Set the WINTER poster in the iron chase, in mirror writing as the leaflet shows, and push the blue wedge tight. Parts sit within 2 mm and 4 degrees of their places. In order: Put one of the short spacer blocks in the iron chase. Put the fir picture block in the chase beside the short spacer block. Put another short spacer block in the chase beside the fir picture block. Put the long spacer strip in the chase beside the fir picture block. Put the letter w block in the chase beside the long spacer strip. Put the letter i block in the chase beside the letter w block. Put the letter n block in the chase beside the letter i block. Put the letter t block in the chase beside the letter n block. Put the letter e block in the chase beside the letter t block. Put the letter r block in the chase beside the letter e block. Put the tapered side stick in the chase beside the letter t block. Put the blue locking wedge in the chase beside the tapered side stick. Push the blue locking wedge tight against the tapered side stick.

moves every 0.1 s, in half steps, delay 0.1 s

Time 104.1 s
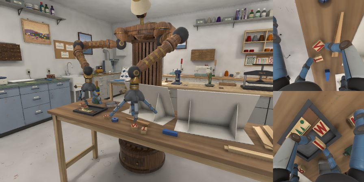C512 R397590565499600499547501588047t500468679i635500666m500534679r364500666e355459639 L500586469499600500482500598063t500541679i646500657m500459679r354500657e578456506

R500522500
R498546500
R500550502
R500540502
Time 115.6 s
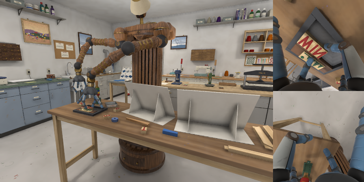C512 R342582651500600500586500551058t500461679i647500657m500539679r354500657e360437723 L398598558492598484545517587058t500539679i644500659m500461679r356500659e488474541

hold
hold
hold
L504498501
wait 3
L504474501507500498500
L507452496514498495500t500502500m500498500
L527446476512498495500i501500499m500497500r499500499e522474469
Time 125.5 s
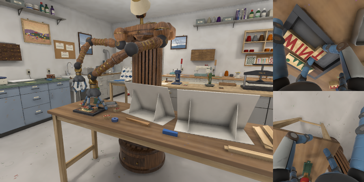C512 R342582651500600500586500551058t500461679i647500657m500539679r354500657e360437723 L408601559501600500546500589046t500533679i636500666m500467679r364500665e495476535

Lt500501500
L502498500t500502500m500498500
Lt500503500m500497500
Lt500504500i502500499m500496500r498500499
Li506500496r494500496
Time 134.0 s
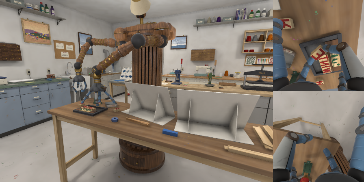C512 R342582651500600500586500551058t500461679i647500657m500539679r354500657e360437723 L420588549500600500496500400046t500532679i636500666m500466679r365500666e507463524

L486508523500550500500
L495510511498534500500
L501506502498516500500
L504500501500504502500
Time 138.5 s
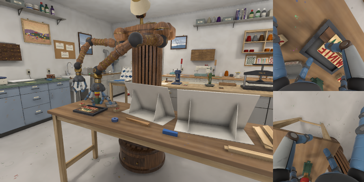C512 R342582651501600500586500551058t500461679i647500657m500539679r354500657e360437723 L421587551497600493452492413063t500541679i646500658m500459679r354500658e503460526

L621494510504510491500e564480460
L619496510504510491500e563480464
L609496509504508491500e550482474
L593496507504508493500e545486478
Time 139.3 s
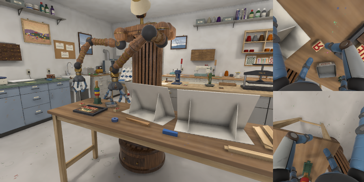C512 R343582651500600500586500551058t500461679i647500657m500539679r354500657e360437723 L460586554504600497442500418063t500542679i646500658m500459679r354500658e526451513

hold
L502500500
hold
hold
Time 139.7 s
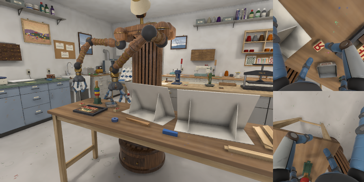C512 R342582651500600500586500551058t500461679i647500657m500539679r354500657e360437723 L460586554505600498442501418063t500542679i646500658m500459679r354500658e527451513

L502520500499502496500t500499500m500501500
L501544502498502493500
L501554504498500493500
L502554500e496568507
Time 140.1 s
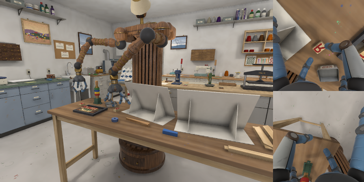C512 R343582651500600500586500551058t500461679i647500657m500539679r354500657e360437723 L460592555508600497442502419061t500541679i646500658m500459679r354500658e524455514

L504548501e507566504
L506538501
L504518501
hold
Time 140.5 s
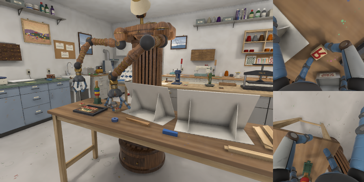C512 R343581650500600500586500551058t500461679i647500657m500539679r354500657e360437723 L460602555510599497442503419061t500541679i646500658m500460679r354500657e524466515

L501500502
Lt500497500m500504500
Lt500491500m500506500
Lt500495500m500506500
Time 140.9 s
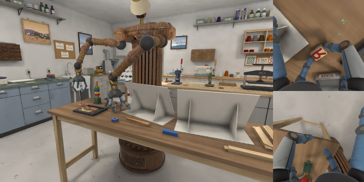C512 R342582651500600500586500551058t500461679i647500657m500539679r354500657e360437723 L460602555509600496442503419058t500539679i646500658m500461679r354500657e524467516

Lt500495500m500506500
Lt500498499m500503499
Lt500496499i496500504m500505498r505500504
Li494500505r507500506
Lt500496499i492500506m500505498r508500506
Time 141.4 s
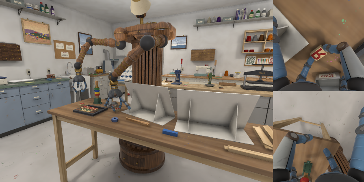C512 R343582651500600500586500551058t500461679i647500657m500539679r354500657e360437723 L460602555509600496442503419047t500533679i645500658m500466679r355500658e524467516

Li493500506r508500506
Li494500505r508500506
Li494500504
Li499500501r504500503
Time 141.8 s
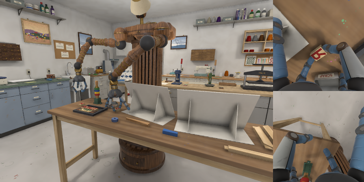C512 R342582651500600500586500551058t500461679i647500657m500539679r354500657e360437723 L460602555509600497442503419046t500533679i637500665m500466679r364500665e524467515

Li499500500
L502488500i498500501r502499501
L502468500i499500500
L498446500500496500500i499500501
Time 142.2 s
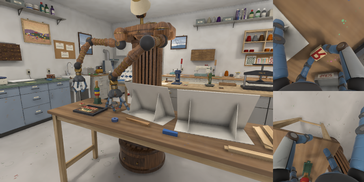C512 R342582651500600500586500551058t500461679i647500657m500539679r354500657e360437723 L460601555509600496442503419046t500533679i633500668m500466679r368501668e524467515

L488428499500486500500e499458496
L478430498500468500500e492464500
L469448498500440498500e498488500
L466468497500422498500e495510503
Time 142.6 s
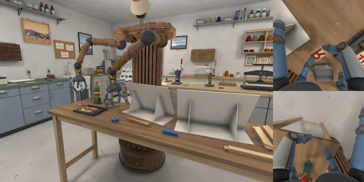C512 R343582651500600500586500551058t500461679i647500657m500539679r354500657e360437723 L458589554509600497449502414046t500533679i632500668m500466679r369500668e525458514

L460476494500418500500e493512504
L458476495500418500500e486508507
L457476497500416500500e486508507
L457476497500418502500e486508507
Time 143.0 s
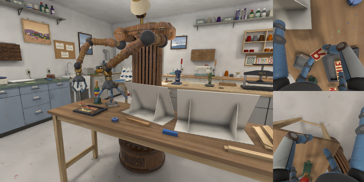C512 R342582650500600500586500551058t500461679i647500657m500539679r354500657e360437723 L448582553510599504513502401046t500533679i632500669m500466679r368500668e524459514

L457476497500418502500e486506507
L458478495500418502500e486506507
L460480496500418502500e486506507
L464486497500418502500e486506507
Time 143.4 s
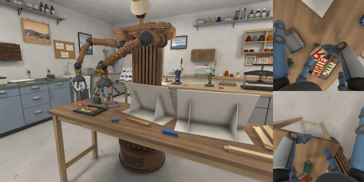C512 R342582651500600500586500551058t500461679i647500657m500539679r354500657e360437723 L439577553506599508564502423046t500533679i632500669m500466679r368500668e522460515

L466492497500418502500e486506507
L471498499500418502500e493510504
L476504498500416502500e490514506
L480512499500416500500e492514506
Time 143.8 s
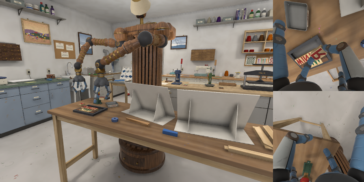C512 R342582651500600500586500551058t500461679i647500657m500539679r354500657e360437723 L429575552500600509599502485046t500533679i632500669m500466679r368500668e520460516

L485518500500418500500e492514506
L489526501500418502500e488516507
L492532500500418502500e490522508
L496534501500420500500e492528508
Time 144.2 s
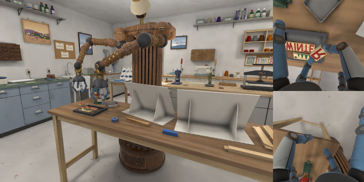C512 R342582651500600500586500551058t500461679i647500657m500539679r354500657e360437723 L425580551494600507588502548046t500533679i632500669m500466679r368500668e518463517

L500536500500426500500e494532509
L504534501500440502500e492526508
L504524501500458502500e494520507
L503514503500476502500
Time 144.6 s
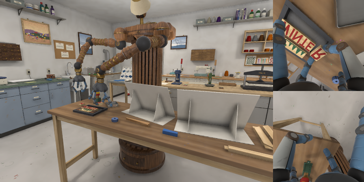C512 R342582651500600500586500551058t500461679i647500657m500539679r354500657e360437723 L424588551492600503550501587046t500533679i632500669m500466679r368500668e517468519

hold
L504498501500498500500
hold
hold
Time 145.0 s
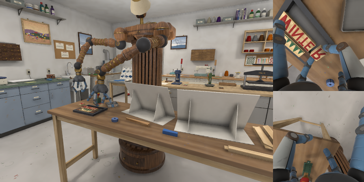C512 R343582651500600500586500551058t500461679i647500657m500539679r354500657e360437723 L424590551491600502539501592046t500533679i632500669m500466679r368500668e517470519

L502524500
L500544500500500502500i501500499m500504499r499500500
L500534502m500503499r499500499
L498510501i502500498r498500499
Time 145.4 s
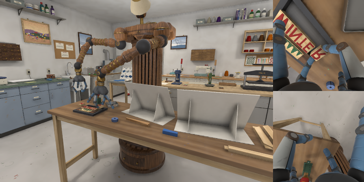C512 R343582651500600500586500551058t500461679i647500657m500539679r354500657e360437723 L424595551491600502539501592046t500533679i632500669m500466679r368500668e517474520

L500504502
L501508502i502500498r498500499
L504510501500498500500i502500499r499500499e490504506
L504508501i502500499r499500499
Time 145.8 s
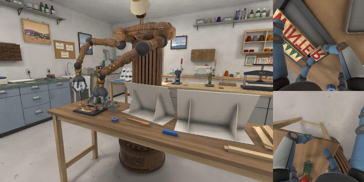C512 R342582651500600500586500551058t500461679i647500657m500539679r354500657e360437723 L423597551491600502539502592047t500532679i633500667m500466679r366500667e516476521

hold
Lr499500499
Lr499500499
hold
L504500501498500500500
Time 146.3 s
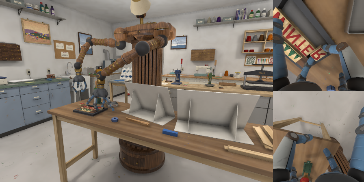C512 R342582651500600500586500551058t500461679i647500657m500539679r354500657e360437723 L423599551491600502539502592047t500532679i636500666m500466679r365500666e515476521

L502506500496500493500
L501512502493500486500t500498499m500503499
L501508502495500488500t500499500m500501500
L501502502t500501500m500499500
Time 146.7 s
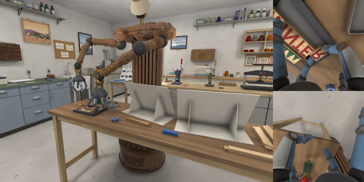C512 R342582651500600500586500551058t500461679i647500657m500539679r354500657e360437723 L423601551497600499539502592047t500532679i636500666m501466679r364500665e511476524

Lt500501500m500499500
Lt500502500m500498500
Lt500503500m500497500
Lt500505500i502500499m500496500r498500499
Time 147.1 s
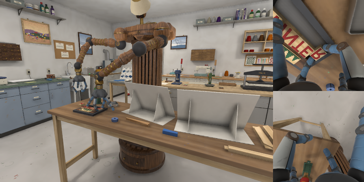C512 R343582651500600500586500551058t500461679i647500657m500539679r354500657e360437723 L423601551498600499539502592050t500534679i636500666m501464680r364500665e510477525

Li506500496m499497500r494500496
Li507500494m499497500r493500495
Lt500503500i506500495m499497500r494500495
L504498501
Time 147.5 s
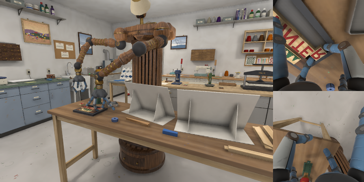C512 R342582651500600500586500551058t500461679i647500657m500539679r354500657e360437723 L423601551498600498539502592054t500537679i641500662m500463679r358500661e510477525

L504494501493504504500t500503500i505500496m500497500r497500497
L503488503484508506500t500503501i503500497m500497500
L505486505480510507500t500503501m500499500
L503486503482510508500i503500497m500501500e482476506
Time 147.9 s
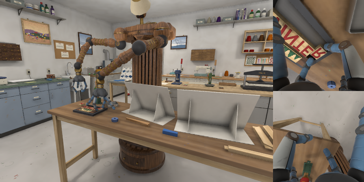C512 R343582650500600500586500551058t500461679i647500657m500539679r354500657e360437723 L423599551495599491542510590059t500539679i643500660m500460679r354500658e509475524

L492492483488506505500e488488505
L484496465t500499500e490496506
L487498470e497502503
L494498484e497504503
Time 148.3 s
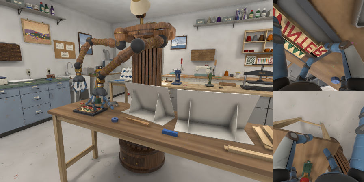C512 R343582651500600500586500551058t500461679i647500657m500539679r354500657e360437723 L421598548492598484545518587060t500540679i643500660m500461679r354500657e507471525

L498498493
L499496496
L503498503
L508498510
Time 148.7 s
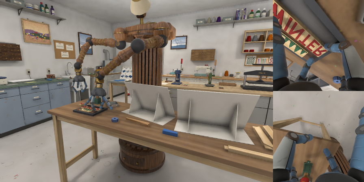C512 R343582651500600500586500551058t500461679i647500657m500539679r354500657e360437723 L420598545492598484545518588058t500539679i643500660m500461679r354500657e507471525

L508498508
L505498503
hold
hold
L501476502507500496500
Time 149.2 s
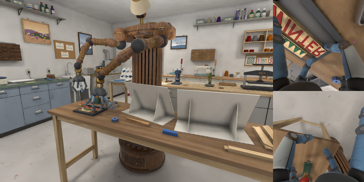C512 R342582651500600500586500551058t500461679i647500657m500539679r354500657e360437723 L421598546492598484545518588058t500539679i643500660m500461679r354500657e508471525

L504456499514500493500t500497500i503500498m500502500
L525448484512500495500t500491500m500508500e526472478
L552456468509502496500t500499500m500501500e543466468
L577470449507504498500t500498499i498500502m500503499r504500503e566472459
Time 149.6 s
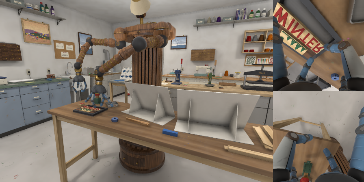C512 R342582651500600500586500551058t500461679i647500657m500539679r354500657e360437723 L423591545495599491545510588052t500536679i645500659m500463679r354500657e511467522

L597488436505504497500t500496500i501500499m500503500r500501500e583484457
L605496430503504497500t500495500r499500499e593490460
L605498430502504499500t500496500m500504500e594484464
L605498430502504499500t500497500i502500498m500504500e592482470
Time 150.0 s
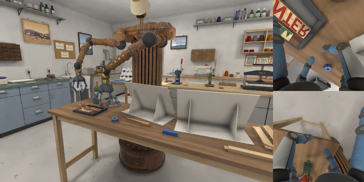C512 R343581650500600500586500551058t500461679i647500657m500539679r354500657e360437723 L442587533497600494548507587044t500531679i644500660m500467679r355500658e530461512

L605496430503504497500t500498499i502500498m500502499r502500502e591482476
L604496432503504497500t500499500i503500497m500501500r499500500e589486481
L606498432503504497500t500498499m500502499r501500501e590484486
L606498432503504497500i502500498r504500503e585484491
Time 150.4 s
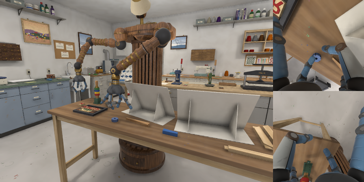C512 R342582651500600500586500551058t500461679i647500657m500539679r354500657e360437723 L462587519497600496551505586038t500528678i642500661m500471678r355500658e552457507

L604498432502504499500t500501500i504500496m500499500r500501500e586486495
L604496432502504499500t500499500i503500497m500501500r501500501e585484499
L604496433503504497500t500499500i502500498r503500503e578486501
L594498439502504499500t500499500i501500499r506500505e569490503
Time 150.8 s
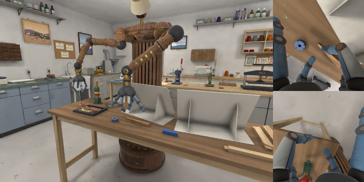C512 R343582651500600500586500551058t500461679i647500657m500539679r354500657e360437723 L485586504498600498554502584037t500528678i641500662m500471678r356500659e573452506

L582498446502502499500t500501501i506500494m500500501r497500498e560496507
L562498460t500499500i506500495m500501500r497500497e538496504
L541500475500502498500t500501501i507500494m500500501r495500495e520502503
L520498486i505500496
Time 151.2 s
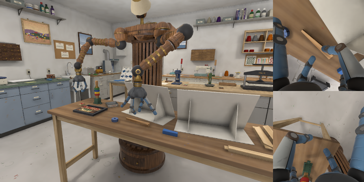C512 R343581651500600500586500551058t500461679i647500657m500539679r354500657e360438723 L506586491499600500556500583035t500527679i640500663m500472678r357500660e587450507

Li504500497
Lt500501500
hold
L504502501t500499500m500501500
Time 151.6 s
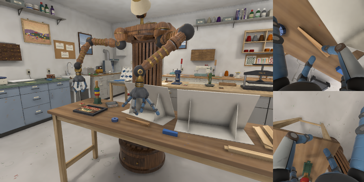C512 R342582651500600500586500551058t500461679i647500657m500539679r354500657e360438723 L508586489500600500557500582036t500528679i645500658m500472679r354500657e588450508

L502522500t500499500e504534501
L502544500e505566503
L502556500e497566503
L500558500498498500500
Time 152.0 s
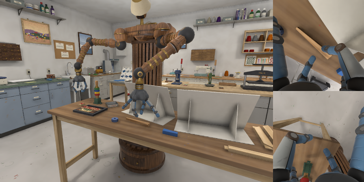C512 R343582651500600500586500551058t500461679i647500657m500539679r354500657e360438723 L508591490500600501557499582035t500527679i645500658m500473679r354500657e589457508

L501554502
L502538500
L504520501
hold
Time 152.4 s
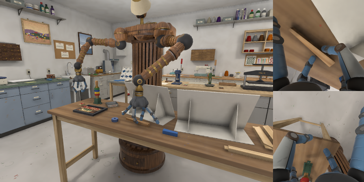C512 R342582650500600500586500551058t500461679i647500657m500539679r354500657e360438723 L508601489501600500556499583035t500527679i645500658m500473679r354500657e587467509

hold
Lt500497500m500503500
Lt500495500m500505500
Lt500495500m500505500
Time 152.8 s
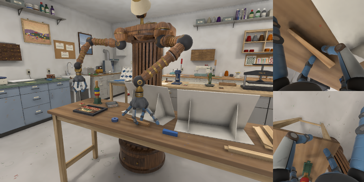C512 R343582651500600500586500551058t500461679i647500657m500539679r354500657e360438723 L508603489501600500556500583035t500527679i645500658m500473679r354500657e587467509

Lt500495500m500506500
Lt500495500m500506500
Lt500498499i500500499m500504498r500500501
Lt500497498i498500501m500504497r502500502
